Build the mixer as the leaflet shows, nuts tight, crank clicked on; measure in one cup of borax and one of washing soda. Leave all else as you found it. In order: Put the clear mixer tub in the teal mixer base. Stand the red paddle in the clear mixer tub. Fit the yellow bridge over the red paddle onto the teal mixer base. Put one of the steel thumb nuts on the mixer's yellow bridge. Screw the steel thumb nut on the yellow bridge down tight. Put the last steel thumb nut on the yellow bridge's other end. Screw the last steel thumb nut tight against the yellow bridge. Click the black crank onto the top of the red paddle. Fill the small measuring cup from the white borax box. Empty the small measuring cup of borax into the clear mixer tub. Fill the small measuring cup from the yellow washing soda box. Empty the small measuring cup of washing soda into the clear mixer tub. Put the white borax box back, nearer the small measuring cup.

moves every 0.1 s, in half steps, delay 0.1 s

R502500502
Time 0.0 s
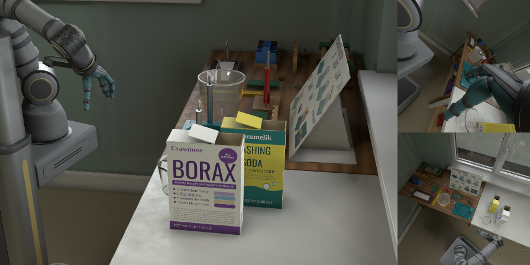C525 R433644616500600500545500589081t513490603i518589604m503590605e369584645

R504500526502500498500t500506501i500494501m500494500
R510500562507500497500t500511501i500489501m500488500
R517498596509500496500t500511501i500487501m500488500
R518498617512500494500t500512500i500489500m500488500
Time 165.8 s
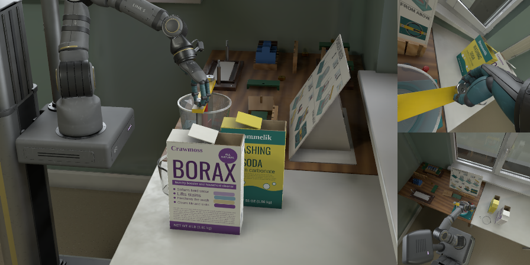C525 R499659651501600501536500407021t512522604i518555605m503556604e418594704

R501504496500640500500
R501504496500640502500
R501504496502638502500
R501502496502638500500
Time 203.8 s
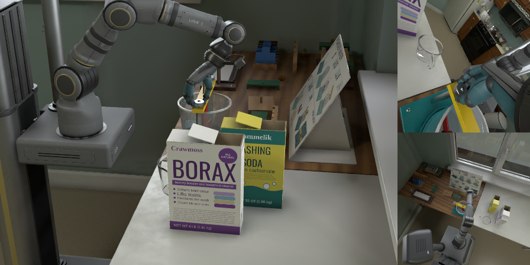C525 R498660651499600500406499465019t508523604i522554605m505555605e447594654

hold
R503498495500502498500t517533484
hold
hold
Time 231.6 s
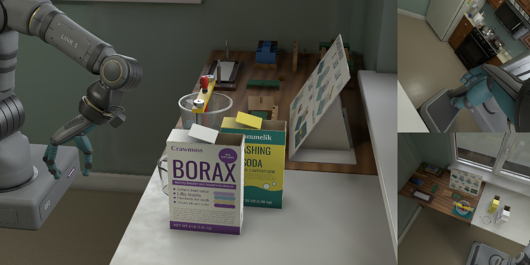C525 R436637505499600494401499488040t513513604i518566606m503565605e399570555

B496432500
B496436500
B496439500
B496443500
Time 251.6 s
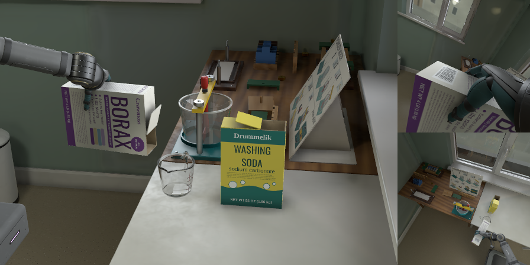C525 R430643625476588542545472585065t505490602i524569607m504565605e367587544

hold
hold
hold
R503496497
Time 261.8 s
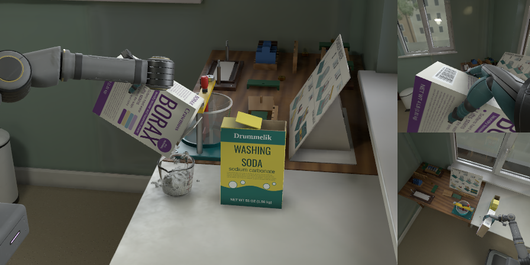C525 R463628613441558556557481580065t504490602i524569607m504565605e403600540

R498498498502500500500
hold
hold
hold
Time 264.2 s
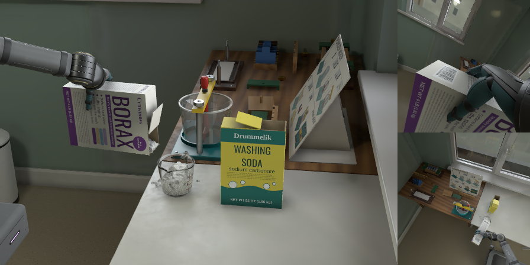C525 R431643625480589542544470585065t506489602i524569607m504565605e367587544

hold
R529488462496496489500
R560478427493494478500
R585470396491492469500
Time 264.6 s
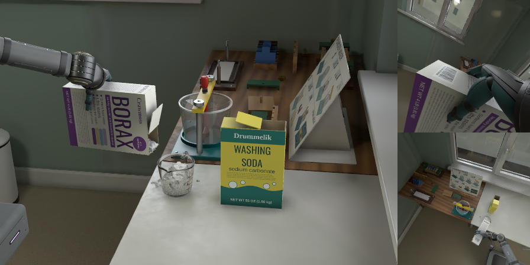C525 R432643623482589541543470585065t507489602i524569607m504565605e368586543

R596468384490490465500e527484481
R597470383490490465500
R597468383490490465500
R597468383490492465500
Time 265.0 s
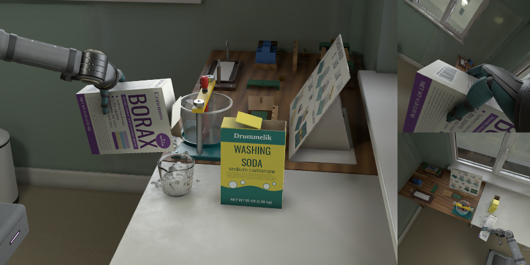C525 R447638606496593536533467589065t507489602i524569607m504565605e372584540

R597468383490492465500
R597470383490492465500e546498488
R599470381490492463500e550502489
R597470383490490463500e554506490
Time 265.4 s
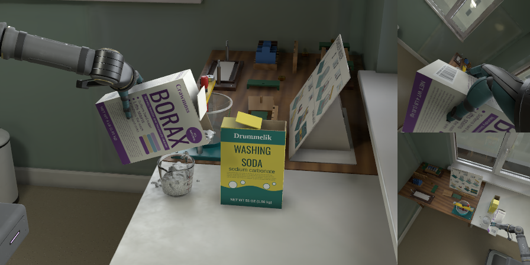C525 R462634588512594531522467592065t508489602i524569607m504565605e379583537

R599472383490490463500
R600480387490492465500
R602492394490492465500
R597512416491494467500
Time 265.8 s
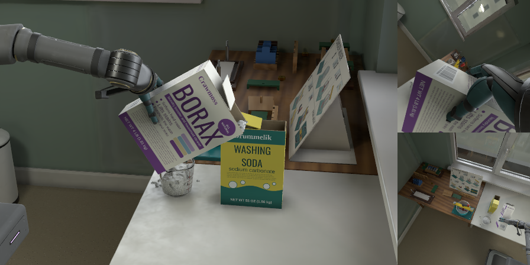C525 R476630572527592528513468594065t508489602i524569607m504565605e386584536

R592532437494496472500
R583550459495498476500
R580562473497500479500
R579568479497502479500e561556504
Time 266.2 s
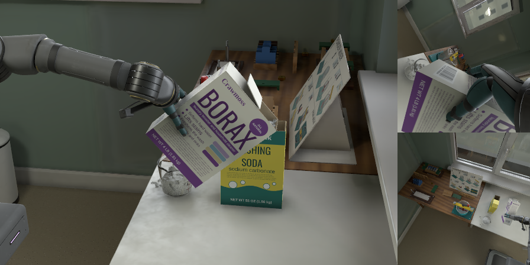C525 R493635560541588525505471596065t508489602i523569607m504565605e400590534

R578570481496502481500e561560502
R578570483496502481500e560562497
R578568483496500481500e559564491
R573566484498500481500
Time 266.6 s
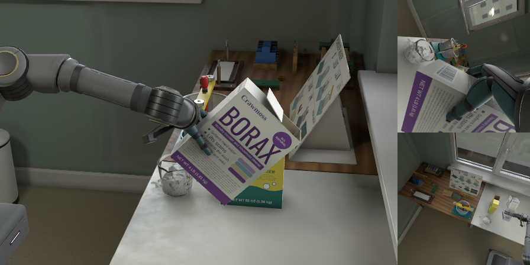C525 R505646558549584523503472596065t508489602i523569607m504565605e410600534

R567560485498500483500
R550546487499500485500
R531528491
R515512495499500494500
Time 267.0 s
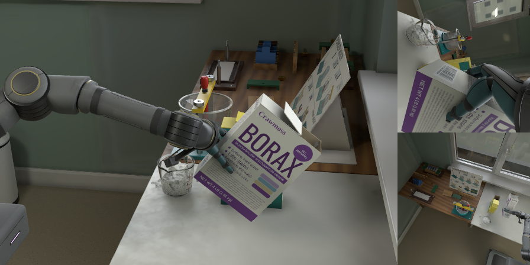C525 R516655556555580522500474596065t508489602i523569607m504565605e417608531

hold
hold
hold
hold
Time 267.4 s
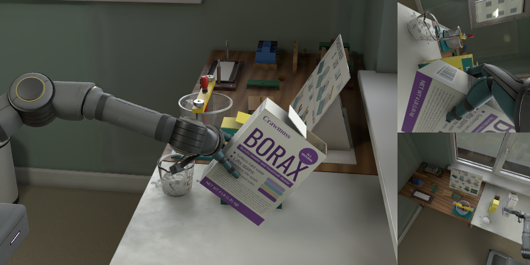C525 R517656556557579522500474596065t508489602i523569607m504565605e418609531

hold
hold
R497496497
hold
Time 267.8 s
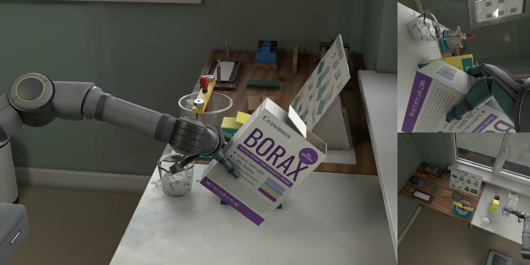C525 R517656556557579522500474596065t508489602i523569607m504565605e417609531

hold
hold
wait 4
R507510497499500494500
R515524495498500491500
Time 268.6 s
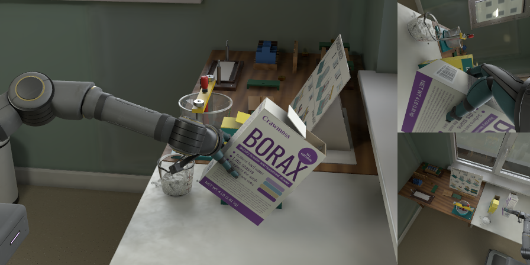C525 R517656556557579522500474596065t508489602i523569607m504565605e417609531

R524536493497500487500
R526540494497500487500
R527542492497500487500
R526542494497500487500
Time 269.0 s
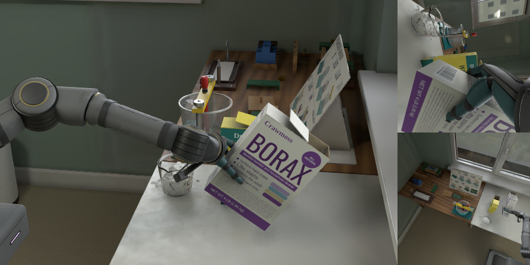C525 R521662555561576521498475597065t508489602i523569607m504565605e420613530

R524544493497500485500
R520544492496500483500
R507540495495500476500
R492536498494500474500
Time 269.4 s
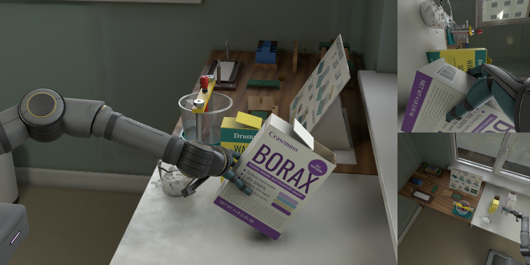C525 R524669554566572520496477597065t509489602i523569607m504565605e422618529

R481530502495500470500
R475528502495500470500
R473528502495500468500e475504537
R473528502493500470500e475506535
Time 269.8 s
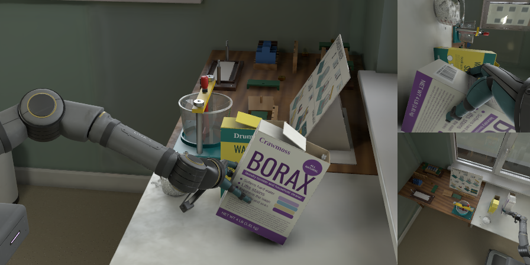C525 R523673555575564518493480598065t509489602i523569607m504565605e420617532

R472530504493500470500
R475530502493500470500
R477532503495500468500
R479532501495500470500
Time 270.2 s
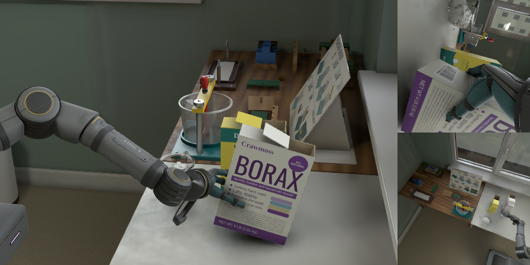C525 R519678555585550516490485598065t509489602i523569607m504565605e416619538

R485524501497500479500
R490512498497500487500
hold
hold
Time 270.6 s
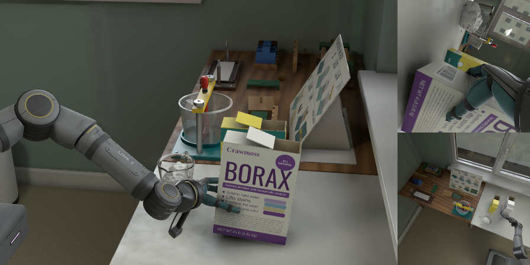C525 R517682556590540515489488599065t509489602i523569607m504565605e415621540

hold
R500498500
hold
hold
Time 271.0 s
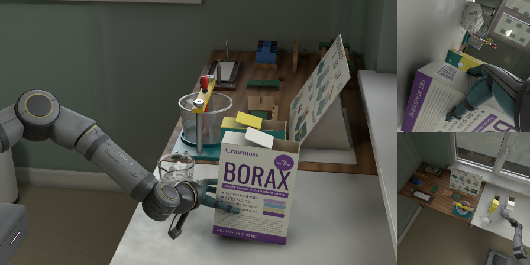C525 R517682556590540515489489599065t509489602i523569607m504565605e415621540

hold
hold
hold
hold
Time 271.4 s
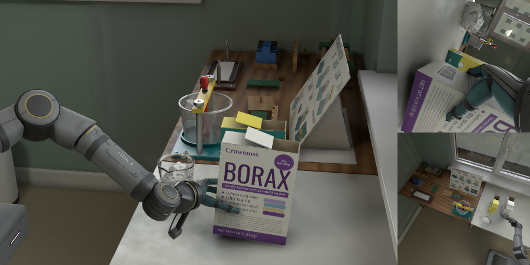C525 R517682556590540515489489599065t509489602i523569607m504565605e415621540

R497500497499500496500
R494506499498500489500
R492510498499500487500
R492512500499500487500
R494512499498500489500
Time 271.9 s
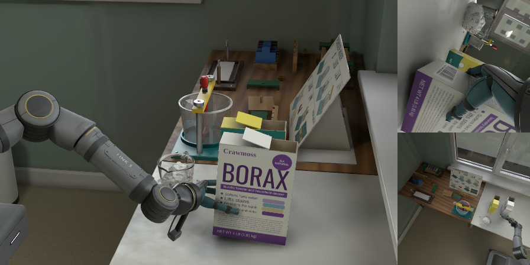C525 R516683556592537515488490599065t509489602i523569607m504565605e415622540

R496514499
R498514498
R500514498
R500512498
